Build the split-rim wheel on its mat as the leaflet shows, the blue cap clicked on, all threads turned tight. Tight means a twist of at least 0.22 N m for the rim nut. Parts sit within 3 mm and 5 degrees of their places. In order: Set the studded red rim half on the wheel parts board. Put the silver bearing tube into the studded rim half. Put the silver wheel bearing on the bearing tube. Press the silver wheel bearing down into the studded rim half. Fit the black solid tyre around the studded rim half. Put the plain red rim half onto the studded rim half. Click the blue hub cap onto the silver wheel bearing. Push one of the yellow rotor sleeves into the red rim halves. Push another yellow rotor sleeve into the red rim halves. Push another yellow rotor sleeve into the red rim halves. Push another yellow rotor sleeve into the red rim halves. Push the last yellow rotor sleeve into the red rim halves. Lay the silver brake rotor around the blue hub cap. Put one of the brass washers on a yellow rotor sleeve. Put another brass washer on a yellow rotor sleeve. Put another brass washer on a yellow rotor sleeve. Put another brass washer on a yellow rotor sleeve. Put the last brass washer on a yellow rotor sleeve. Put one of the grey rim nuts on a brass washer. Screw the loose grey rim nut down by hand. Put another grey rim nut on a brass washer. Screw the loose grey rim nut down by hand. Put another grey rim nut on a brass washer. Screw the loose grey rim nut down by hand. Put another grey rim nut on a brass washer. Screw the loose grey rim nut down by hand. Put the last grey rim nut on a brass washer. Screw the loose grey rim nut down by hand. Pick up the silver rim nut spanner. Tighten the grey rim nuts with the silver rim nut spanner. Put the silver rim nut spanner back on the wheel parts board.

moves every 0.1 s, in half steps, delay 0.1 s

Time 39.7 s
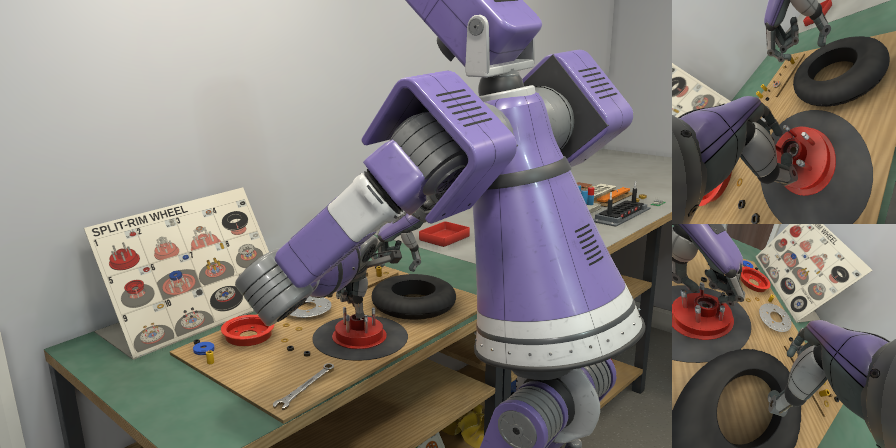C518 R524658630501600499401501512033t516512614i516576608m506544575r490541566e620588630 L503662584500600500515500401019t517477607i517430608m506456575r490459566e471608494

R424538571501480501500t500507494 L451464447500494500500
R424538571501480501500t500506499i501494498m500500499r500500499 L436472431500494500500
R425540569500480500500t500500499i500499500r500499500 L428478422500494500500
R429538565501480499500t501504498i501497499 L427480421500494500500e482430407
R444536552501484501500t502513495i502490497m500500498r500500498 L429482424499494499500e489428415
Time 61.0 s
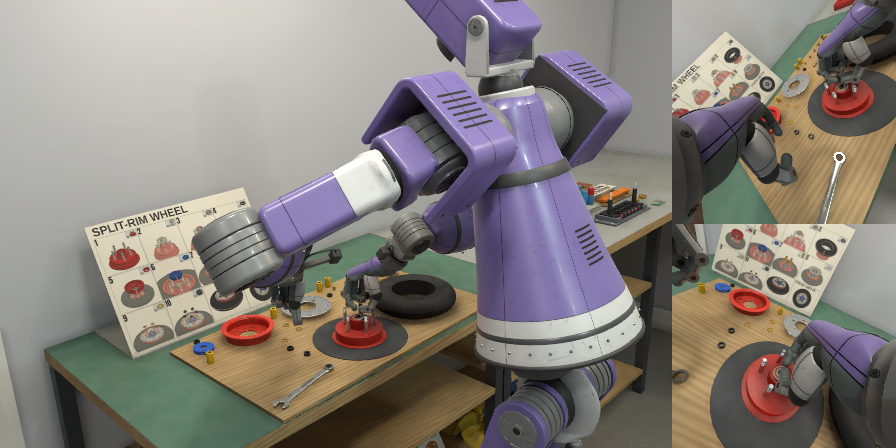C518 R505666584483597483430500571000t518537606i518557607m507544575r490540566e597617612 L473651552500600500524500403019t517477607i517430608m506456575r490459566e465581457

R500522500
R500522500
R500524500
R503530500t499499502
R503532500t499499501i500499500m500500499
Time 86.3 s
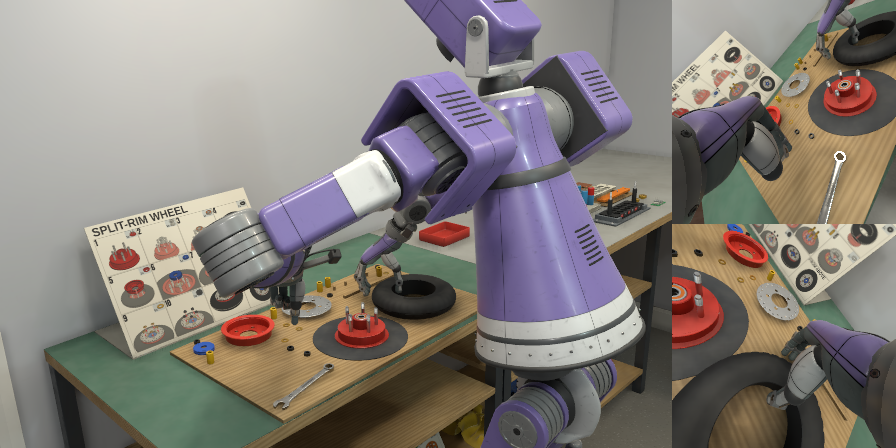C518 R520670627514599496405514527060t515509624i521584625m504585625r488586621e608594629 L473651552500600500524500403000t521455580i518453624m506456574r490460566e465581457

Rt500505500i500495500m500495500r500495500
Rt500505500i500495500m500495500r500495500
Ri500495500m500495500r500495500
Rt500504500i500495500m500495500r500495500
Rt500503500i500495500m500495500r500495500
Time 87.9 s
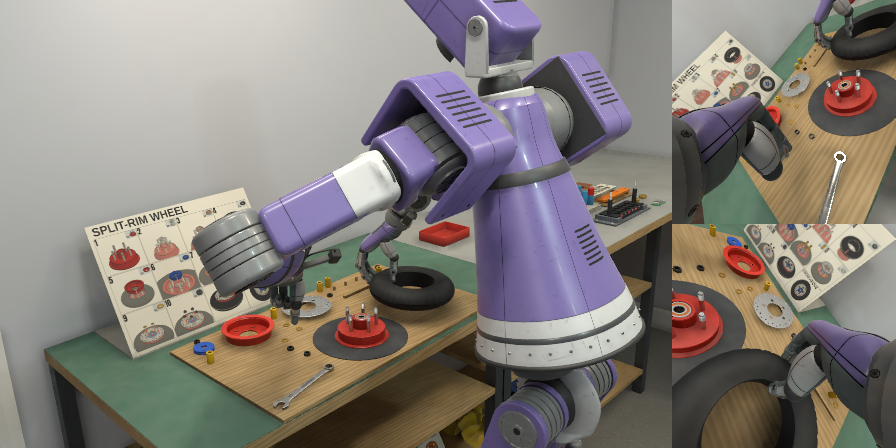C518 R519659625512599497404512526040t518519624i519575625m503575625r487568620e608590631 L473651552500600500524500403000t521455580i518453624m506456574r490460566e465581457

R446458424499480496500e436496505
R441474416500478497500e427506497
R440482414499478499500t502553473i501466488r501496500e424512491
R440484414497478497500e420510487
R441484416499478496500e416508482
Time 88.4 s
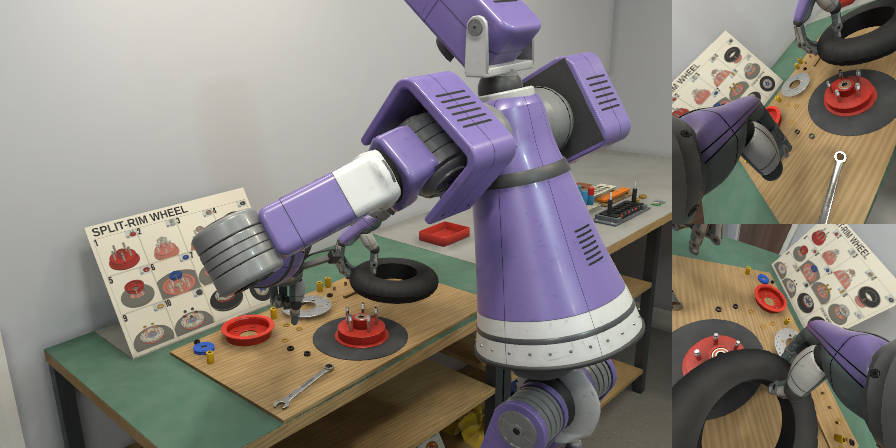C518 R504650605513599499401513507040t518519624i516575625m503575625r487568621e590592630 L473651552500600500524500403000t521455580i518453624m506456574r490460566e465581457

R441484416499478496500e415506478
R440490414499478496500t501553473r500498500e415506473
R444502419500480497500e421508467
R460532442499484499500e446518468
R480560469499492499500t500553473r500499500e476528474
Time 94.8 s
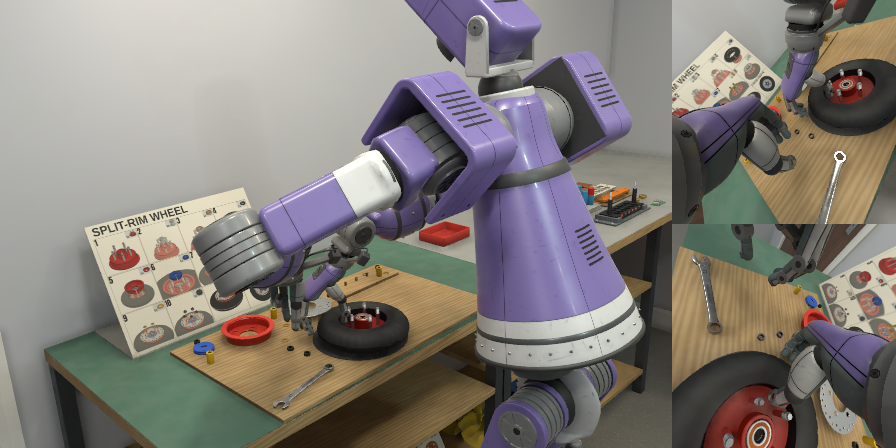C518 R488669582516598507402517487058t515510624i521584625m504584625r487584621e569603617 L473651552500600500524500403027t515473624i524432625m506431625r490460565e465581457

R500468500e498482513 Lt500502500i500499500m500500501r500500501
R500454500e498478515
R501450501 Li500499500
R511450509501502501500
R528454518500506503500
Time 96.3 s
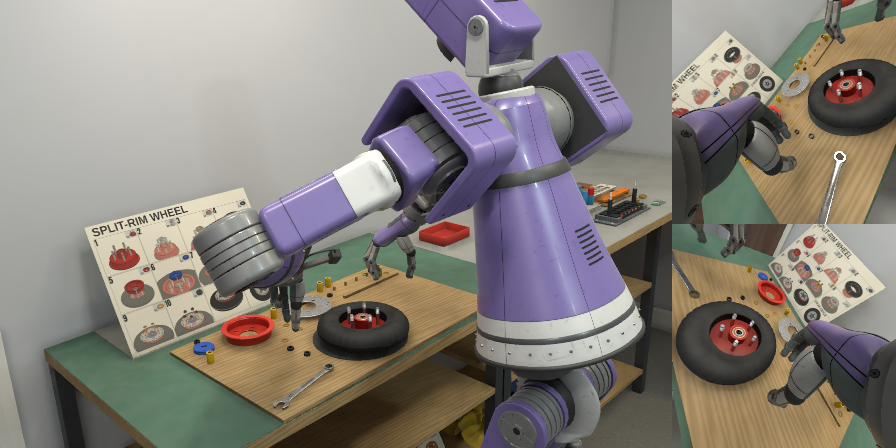C518 R530651609503600500402503520058t515510624i521584625m504584625r487584621e622588629 L473651552500600500524500403029t515475624i524431625m506431626r490460566e465581457

R561496539500514506500
R543498529500510503500
R524500514
R508500506500502500500
hold
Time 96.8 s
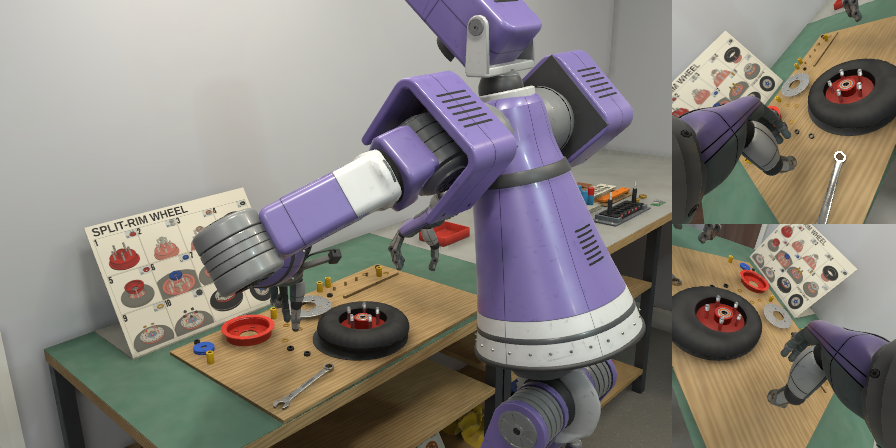C518 R540651616500600500404500527058t515510624i521584625m504584625r487584621e633582627 L473651552500600500524500403029t515475624i524431625m506431626r490460566e465581457

hold
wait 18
L496490504500496500500
L491478508500492500500
L481486520499484499500
L470504530497474500500e489518532
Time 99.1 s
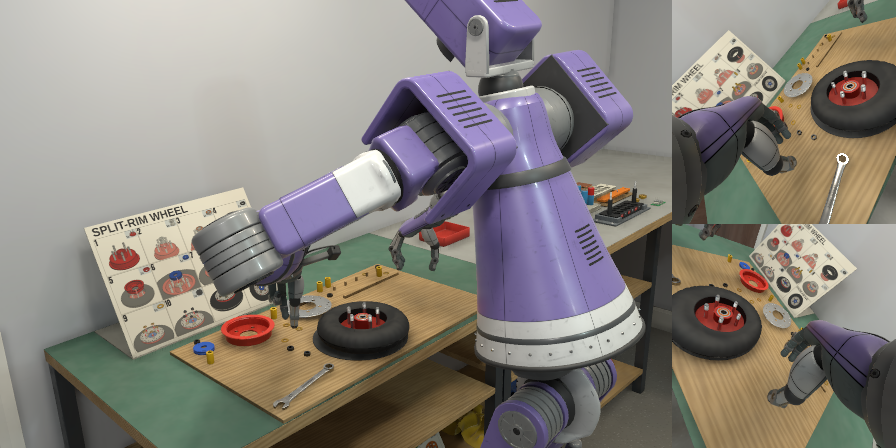C518 R539651616500600500404500528058t515510624i521584625m504584625r487584621e633582627 L471648553500600500528500404029t515475624i524431625m506431626r490460566e464581458

L476508525497478500500
hold
L499500501
hold
L499502501
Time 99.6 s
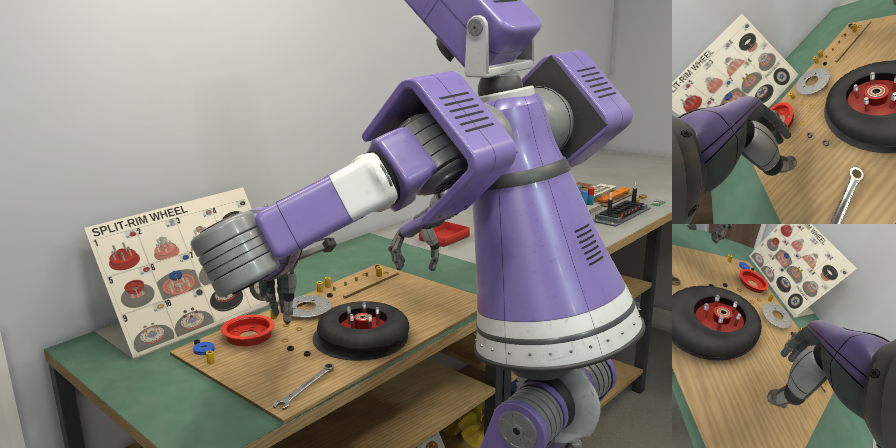C518 R539651616500600500404500528058t515510624i521584625m504584625r487584621e633582627 L467649557501600498539498408029t515475624i524431625m506431626r490460566e463583462

L487508515499488499500
L470514530499474499500
L460518539496466498500
L457518542496464498500
L457518542496464498500
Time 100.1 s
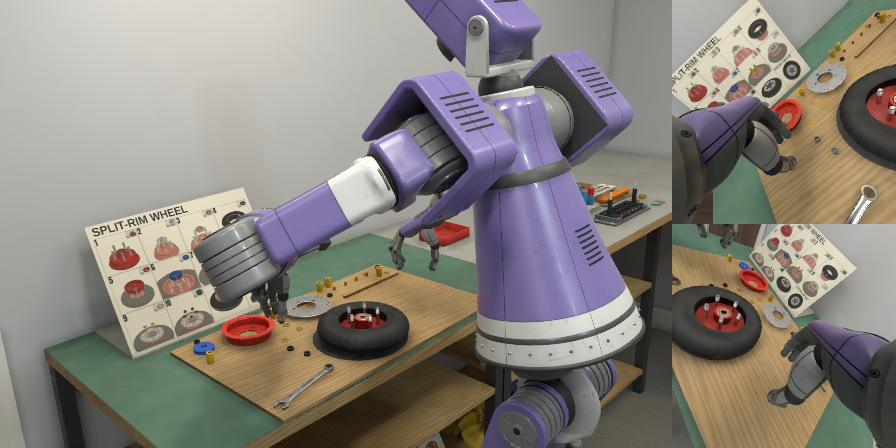C518 R539651616500600500404500528058t515510624i521584625m504584625r487584621e633582627 L461652563503600497555496417029t515475624i524431625m506431626r490460566e462590472

L457518542497464500500
L457518542499464499500
L457518542499464499500
L459520541497464497500
L459518541497464497500
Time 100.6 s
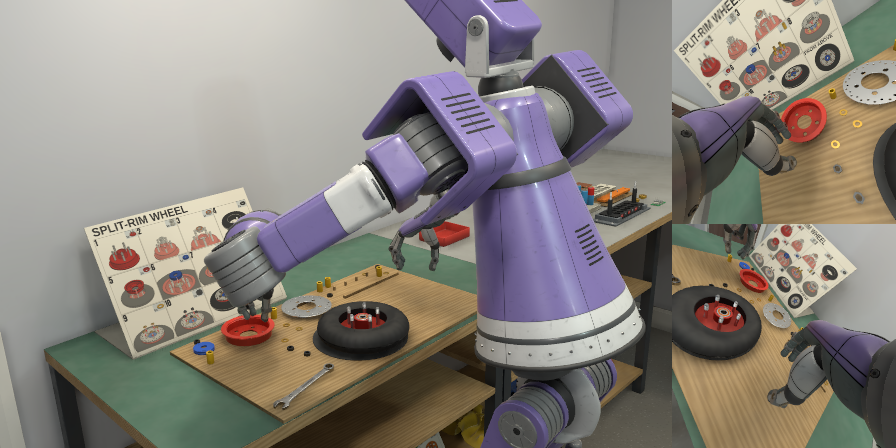C518 R539651616500600500404500528058t515510624i521584625m504584625r487584621e633582627 L450657574506600496579492440029t515475624i524431625m506431626r490460566e463598487

L457518542499464499500e507512567
L459518541499466499500e507508567
L457518539499464499500
L460520539499464499500
L460516539499466499500
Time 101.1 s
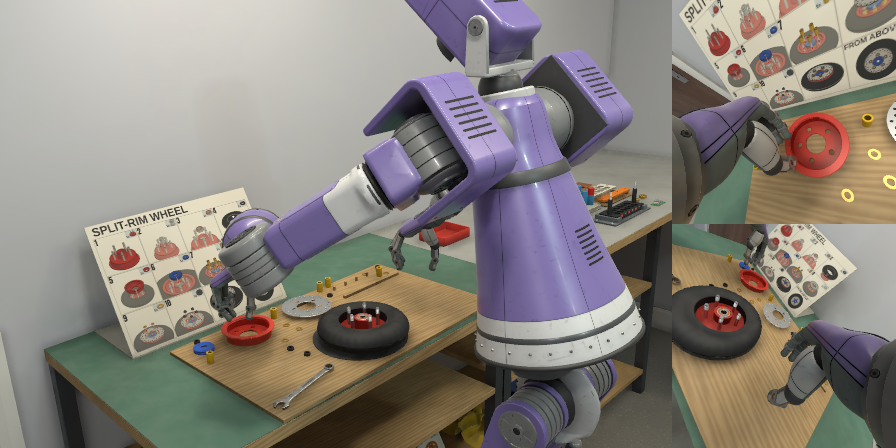C518 R539651616500600500404500528058t515510624i521584625m504584625r487584621e633582627 L439662585511599496594488469029t515475624i524431625m506431626r490460566e466601506

L463516537500468497500
L469512528500474497500
L478510520500482500500
L487504512
hold
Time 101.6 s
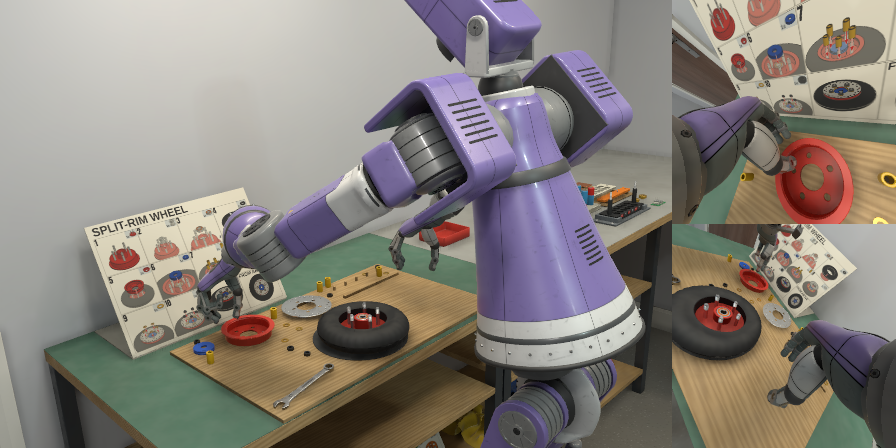C518 R539651616500600500404500528058t515510624i521584625m504584625r487584621e633582627 L431666593514599499599486492029t515475624i524431625m506431626r490460566e471600519

L500500500500500500500
hold
hold
L500514500
L501530499
L503538500
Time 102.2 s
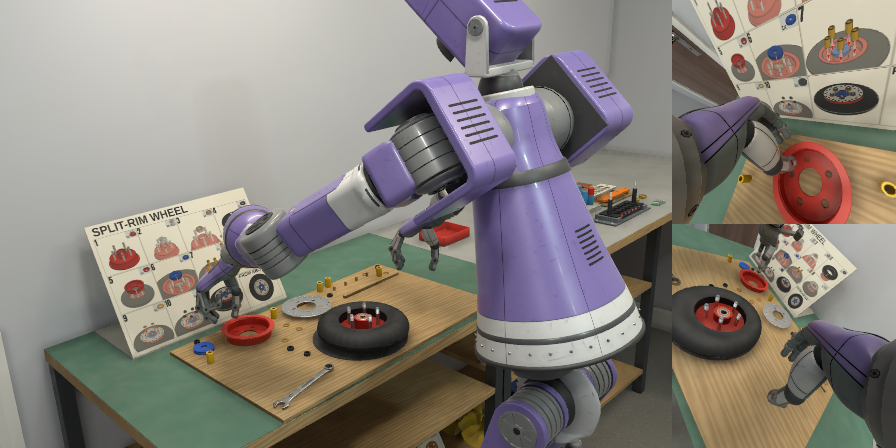C518 R539651616500600500404500528058t515510624i521584625m504584625r487584621e633582627 L431668593514599499599486492029t515475624i524431625m506431626r490460566e472601520

L500536500
L500522500
hold
hold
Lt500499500i500501500m500503499
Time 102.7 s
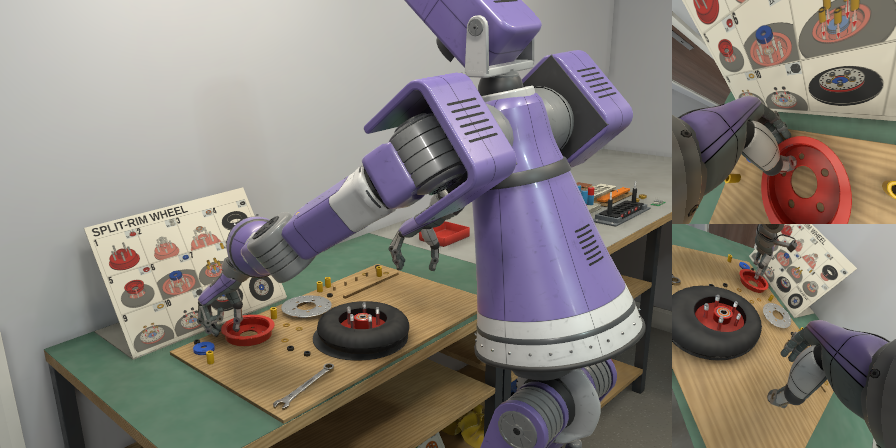C518 R539651616500600500404500528058t515510624i521584625m504584625r487584621e633582627 L431674593514599499599486492029t515475624i524431625m506431626r490460566e473603522

L500502500t500496500i500505500m500506499
hold
Lt500496500i500505500m500505500
Lt500497500i500505500m500504500
Lt500497500i500505500m500504500
Lt500497500i500505500m500505500
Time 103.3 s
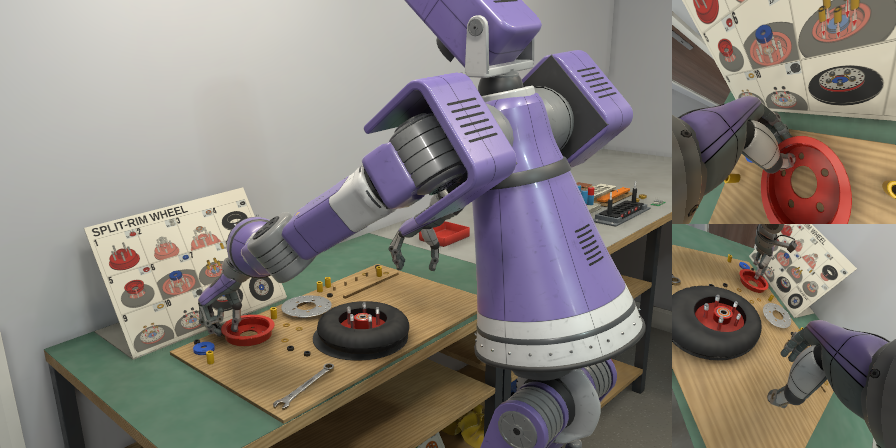C518 R539651616500600500404500528058t515510624i521584625m504584625r487584621e633582627 L431674593514599499599486492016t515470624i524438625m506439625r490460566e473603522

Lt500497500i500505500m500504500
Lt500497500i500505500m500505500
Lt500497500i500506500m500505500
Lt500496500i500500499m500505500
Lm500504500
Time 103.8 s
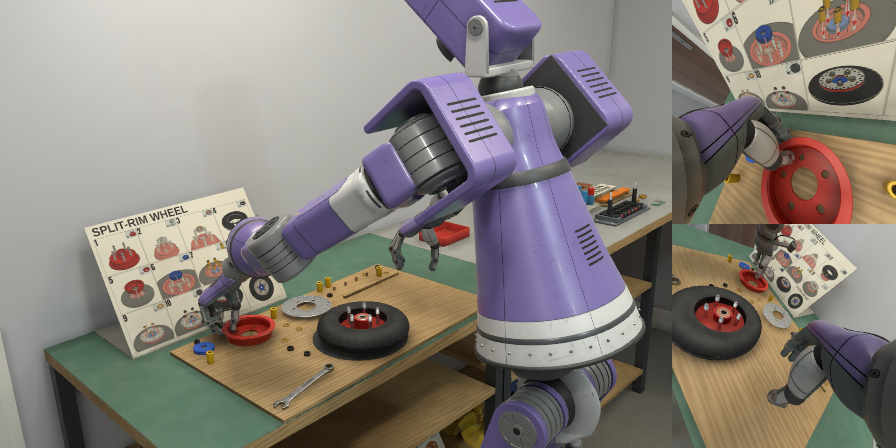C518 R539651616500600500404500528058t515510624i521584625m504584625r487584621e633582627 L431674593514599499599486492005t516466624i524445626m506446625r490460566e473603522

Lt499496500
Lt501485495i498509498m499507496r500500499
Lt504467483i496520493m498516490r500500497
Lt508454468i494527486m497524482
L500498500t508455468r500500497
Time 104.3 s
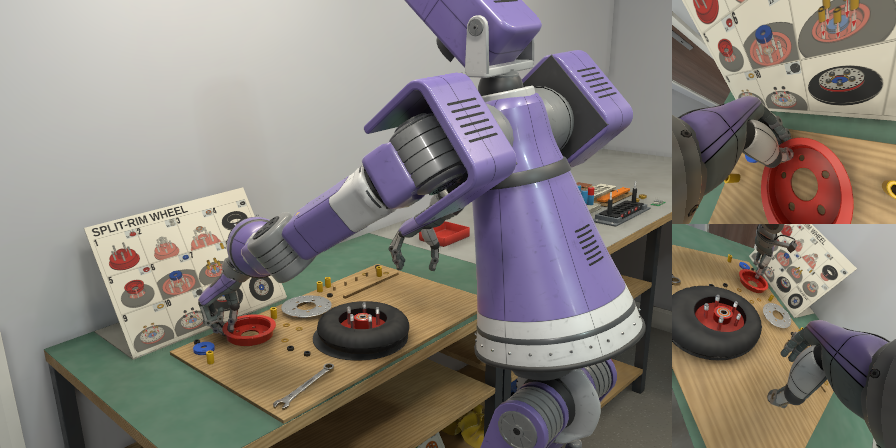C518 R539651616500600500404500528058t515510624i521584625m504584625r487584621e633582627 L431674593514599499599486492000t515461623i524448625m506449625r490460564e473603522

L500486500t508454467i493525486m497525482r500500497
L501470501t508454468
L513460502500506500500i494524487r500500497
L528458501500514500500e480490472
L550466501500524500500t508454467r500499497e482494465
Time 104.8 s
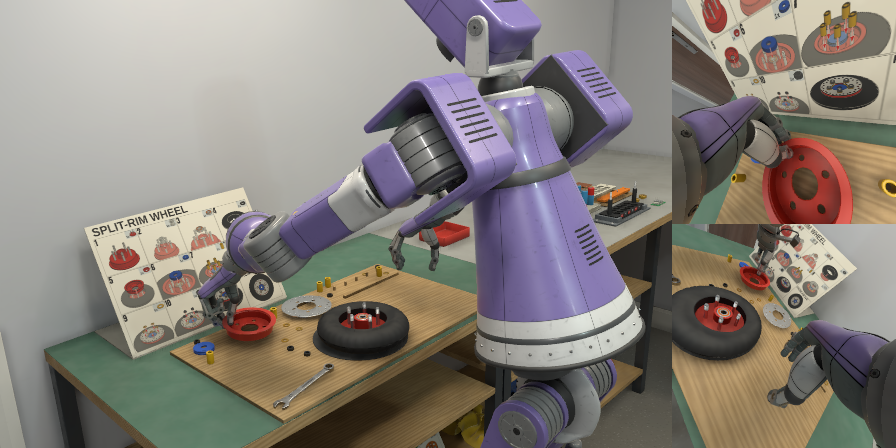C518 R539651616500600500404500528058t515510624i521584625m504584625r487584621e633582627 L433668593513599498598487489000t515461623i523449625m506449625r490460560e471602518

L565474503499532499500e487500466
L573480506500536497500e493502471
L573482506500536497500r500499498e493502474
L573480506500536500500e494500479
L575484504499536499500
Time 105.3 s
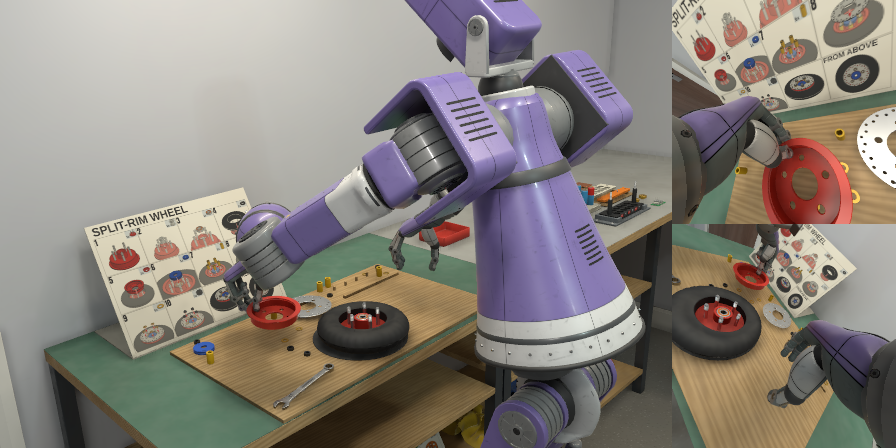C518 R539651616500600500404500528058t515510624i521584625m504584625r487584621e633582627 L450661594512599495591487461000t515461623i523449625m506449625r490458557e468602510

L575480504499538499500
L575482504499536499500
L575482504499536499500
L575482504500536497500
L575480504500538497500
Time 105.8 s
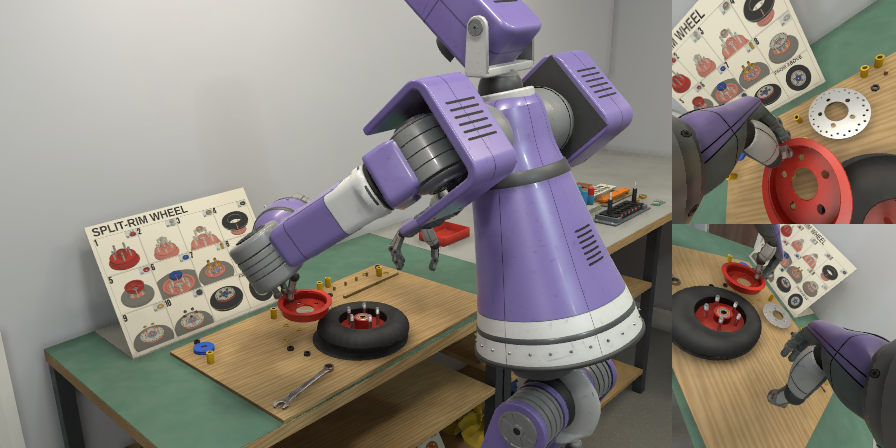C518 R539651616500600500404500528058t515510624i521584625m504584625r487584621e633582627 L470657595510599490573486433000t515461623i523449625m506449625r490458556e468602508

L576480506500538500500e497494506
L573482506500536500500e497492511
L575482504499536499500
L575480504499536499500
L572482504499534499500
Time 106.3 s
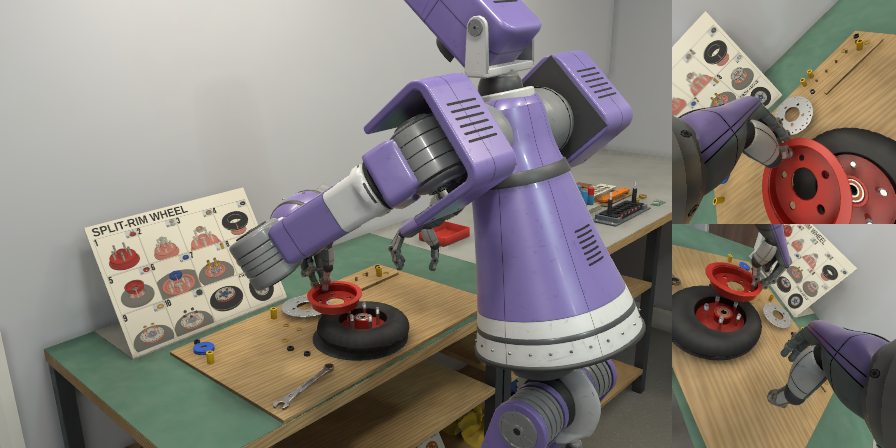C518 R539651616500600500404500528058t515510624i521584625m504584625r487584621e633582627 L490652596506599488547487413000t515461623i523449625m506449625r490458556e468601511

L565496503499532499500
L555514504499528499500
L538528503501518499500
L517534501
L503524500
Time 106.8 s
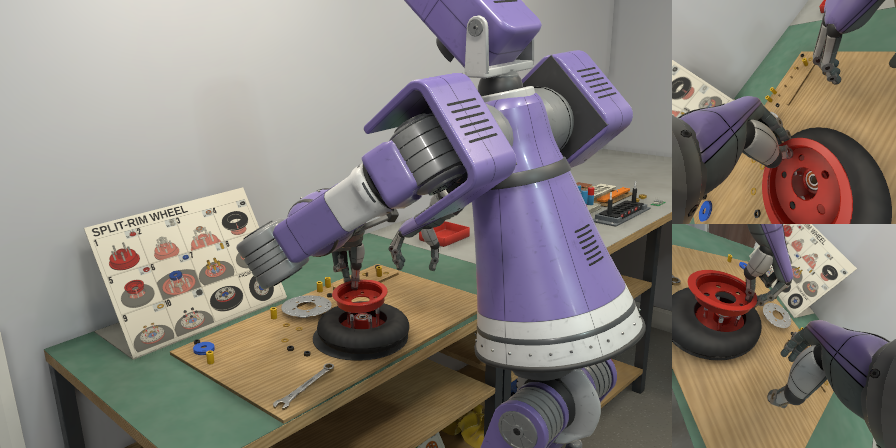C518 R539651616500600500404500528058t515510624i521584625m504584625r487584621e633582627 L504655597503599487525487404000t515461623i523449625m506449625r490458556e471604513

L499510499499500499500
hold
L500498500
hold
hold
L500500503496500504500
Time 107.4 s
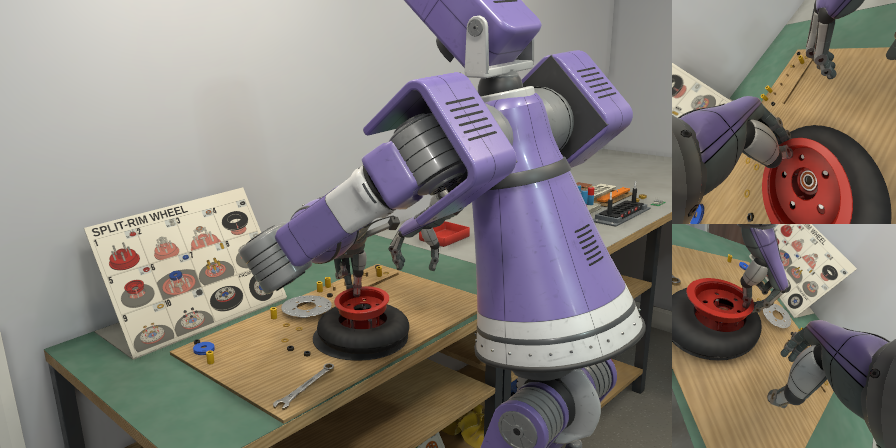C518 R539651616500600500404500528058t515510624i521584625m504584625r487584621e633582627 L504657597504599487525486404000t515461623i523449625m506449625r490458556e471605513

L500500506491500505500
L501502507490500507500t508454468i493524486m497525483r500499500
L501506507491498505500
L500512503
L500518500499500501500
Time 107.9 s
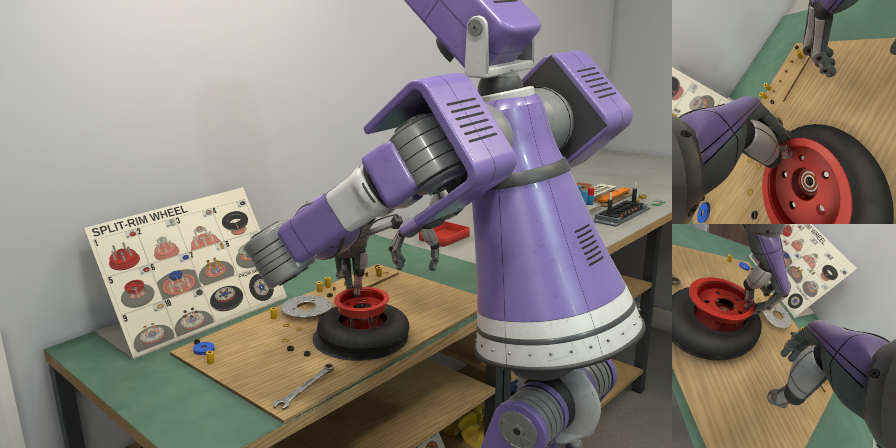C518 R539651616500600500404500528058t515510624i521584625m504584625r487584621e633582627 L504658598499598480526481405000t515462623i524450624m506449625r490457556e473604518

L500524500
L501524501
L500516500
hold
hold
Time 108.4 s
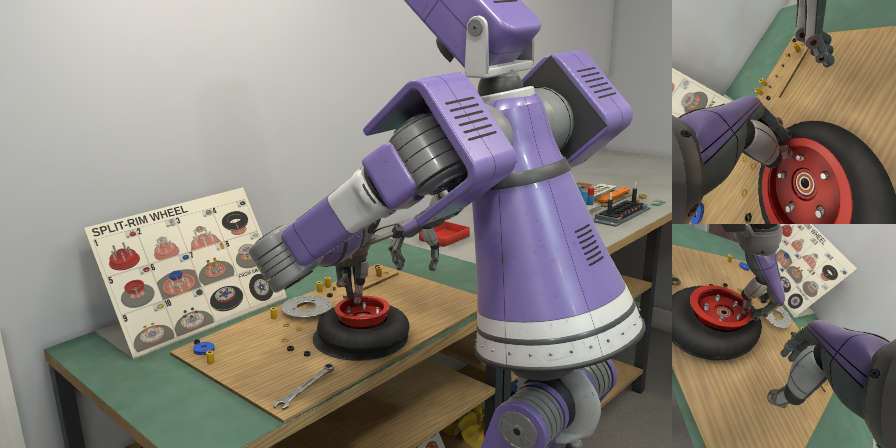C518 R539651616500600500404500528058t515510624i521584625m504584625r487584621e633582627 L504663598499598480526481405000t515462623i524450624m506449625r490457556e474606518

L500500500
Lt505462478i494518490m498519487
Lt501486495i498506497m499507496
Lt500501500i500499500m500499500
Lt500501500
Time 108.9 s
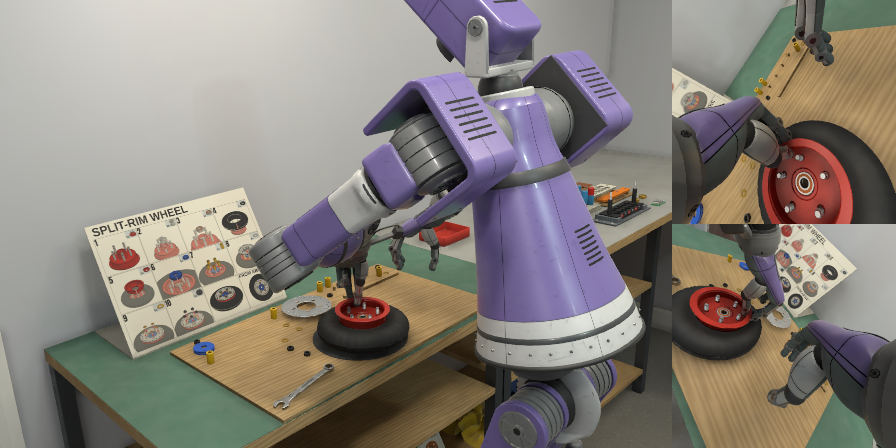C518 R539651616500600500404500528058t515510624i521584625m504584625r487584621e633582627 L504663598499598480526481405000t515464624i524449624m506449625r490457556e474606518

Lt500501499i500498500m500497500
Lt500500499i500497500m500497500
Lt500503499i500493500m500492500r500501501
Lt500509500i500488500m500487500r500501505
Lt500513500i501486501m500485500r500501505
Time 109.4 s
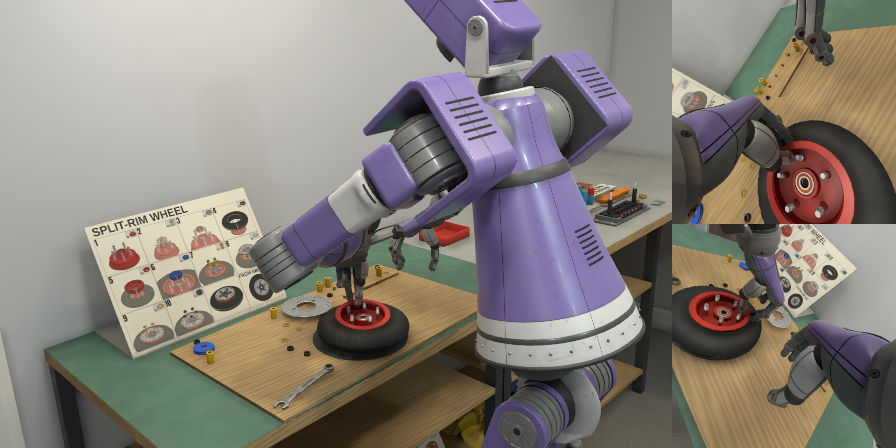C518 R539651616500600500404500528058t515510624i521584625m504584625r487584621e633582627 L504663598499598480526481405013t515469623i524441625m506440625r490458558e474606518

Lt500508501i500489501m500490501r500501505
Lt500502501i499495501r500501505
Li499497500m500499500r500501504
L500500500t500498500m500501500r500501503
L500488500e493488504
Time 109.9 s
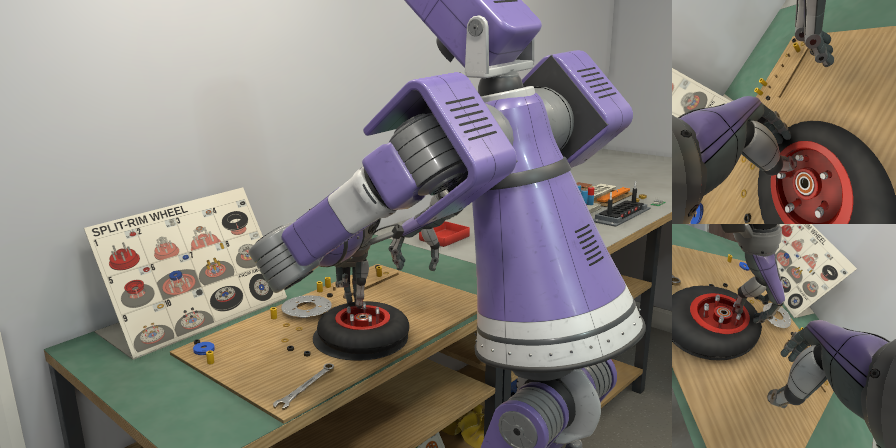C518 R539651616500600500404500528058t515510624i521584625m504584625r487584621e633582627 L504663598499598480526481405029t515476625i523432625m506431625r490459565e474606518

L500472500i500498501
L499458501
L500450500i500501500
L500450500
L500458500
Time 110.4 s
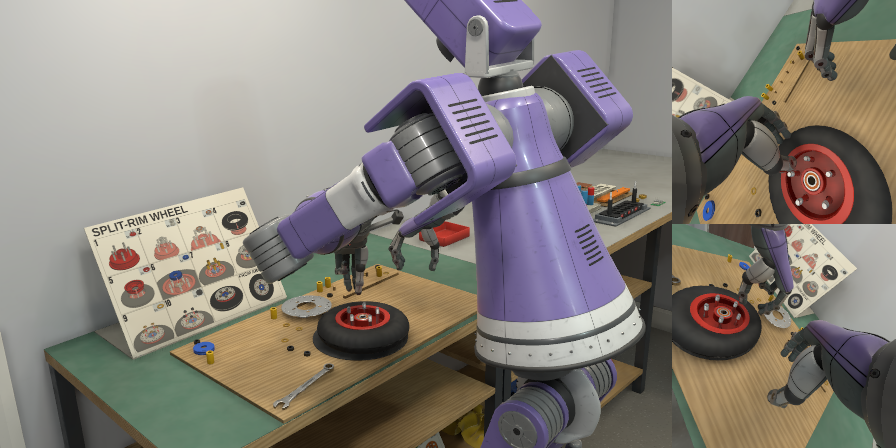C518 R539651616500600500404500528058t515510624i521584625m504584625r487584621e633582627 L504652598499598480526481405029t515475624i524431625m506431626r490460566e471602519

L500476500
hold
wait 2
Lt500501500i500498500m500500499
Lt500509502i499489502m499508494
Lt500521502i496476502m499519478
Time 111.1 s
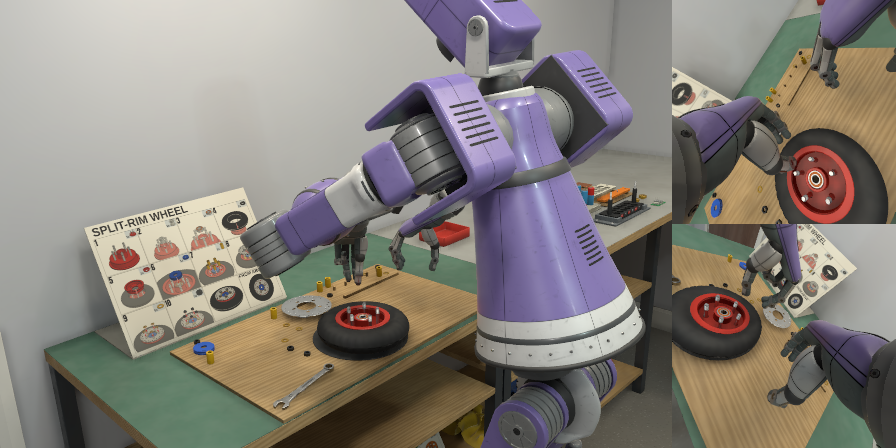C518 R539651616500600500404500528058t515510624i521584625m504584625r487584621e633582627 L504649598499598480526481405031t515477625i523428626m506433624r490460566e471601520

Lt500531499i496469499m500524461
Lt500528497i494475496m500515459
Lm501506476
Li496494498m501502491
Lm500500495
